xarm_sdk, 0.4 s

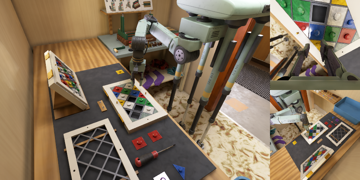R 512 -68 93, 0 0 -100, 79 -61 0, 34. Base. Camera 887 592 622, -38 -69 -61, -89 46 3
arm.set_servo_cartesian([512.1, -68.4, 92.9, -180.0, -0.1, 52.3])
arm.set_gripper_position(238)
base.move(0.0, 0.0, 0.0)

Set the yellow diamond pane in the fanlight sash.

arm.set_servo_cartesian([510.6, -162.8, 93.4, -180.1, 0.1, 52.3])
base.move(-0.1, -0.1, 0.0)
